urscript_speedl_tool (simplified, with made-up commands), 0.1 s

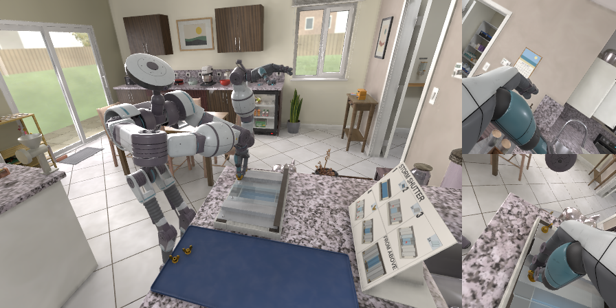R 19 639 1058, -12 96 -27, 38 29 87, 0, tips 21 53 152, 33 61 154, 8 63 154. L 247 168 1245, 56 24 -80, -82 33 -47, 119, tips 21 14 152, 30 -130 154, 6 -130 154. Base. Camera 731, -2 44 90, 100 5 0

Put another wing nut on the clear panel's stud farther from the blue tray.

right: speedl(in_tool([0.001, 0.006, 0.012, -0.17, 0.05, -0.02]), a=5)
right: rq_move(255)
right: set_thumb([0.000, 0.000, 0.000])
right: set_index([0.000, 0.000, 0.000])
right: set_middle([0.000, 0.000, 0.000])
left: speedl(in_tool([0.000, 0.000, 0.000, 0.00, 0.00, 0.00]), a=5)
left: rq_move(0)
left: set_thumb([0.000, 0.000, 0.000])
left: set_index([0.000, 0.000, 0.000])
left: set_middle([0.000, 0.000, 0.000])
set_base([0.000, 0.000, 0.00])
